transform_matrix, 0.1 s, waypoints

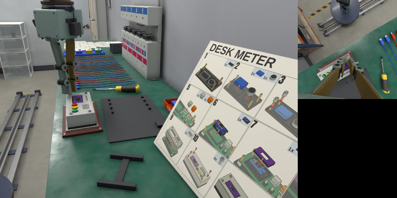R 626 277 88, 0 0 -100, -22 98 0, 15. Base. Camera 1214 -178 346, -48 79 -40, 85 52 1
matrix: -0.975 -0.220 0.000 0.626 -0.220 0.975 -0.001 0.277 0.000 -0.001 -1.000 0.088; gripper: 0.015
base: 0.000 0.000 0.000

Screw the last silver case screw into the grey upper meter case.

matrix: -0.975 -0.222 -0.001 0.626 -0.222 0.975 0.000 0.277 0.001 0.000 -1.000 0.081
